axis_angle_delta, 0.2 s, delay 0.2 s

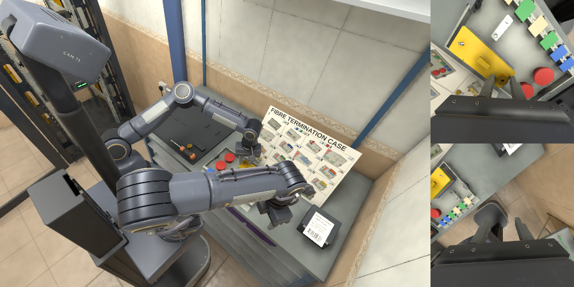R 242 -401 253, 0 0 -100, -50 -86 -1, 56. L 475 -156 73, 0 0 -100, -64 77 0, 34. Base. Camera -68 -456 902, 48 44 -76, 69 -72 2

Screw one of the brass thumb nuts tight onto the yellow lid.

right position: 0.0 0.0 0.0
left position: -0.1 0.0 0.0; rotation: 0.01 -0.01 1.00 50.0
base: 0.0 0.0 0.0
